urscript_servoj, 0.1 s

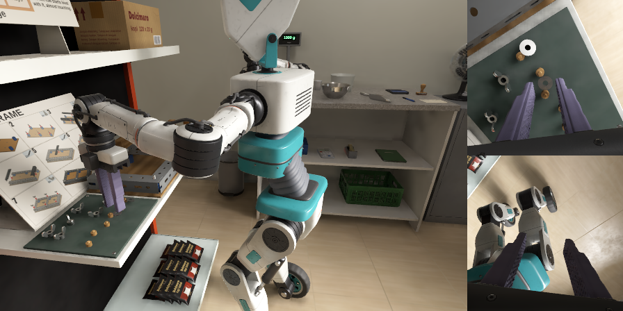R joints 99 81 -73 131 -53 110 -91, 231 -294 107, -26 14 -96, -49 -87 0, 56. L joints 84 110 -76 114 96 -97 -85, 263 534 31, 0 0 -100, -100 0 0, 32. Torso joints 317. Base. Camera -322 892 435, 47 -79 -40, -86 -51 -1
servoj([1.7317, 1.4200, -1.2668, 2.2890, -0.9200, 1.9238, -1.5941]) # right
rq_move(143) # right
servoj([1.4722, 1.9136, -1.3199, 1.9887, 1.6678, -1.7002, -1.4831]) # left
rq_move(191) # left
set_torso([0.317])
set_base([0.000, 0.000, 0.0000])

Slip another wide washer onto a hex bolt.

servoj([1.4540, 1.9231, -1.3572, 2.0008, 1.6531, -1.6462, -1.4835]) # left
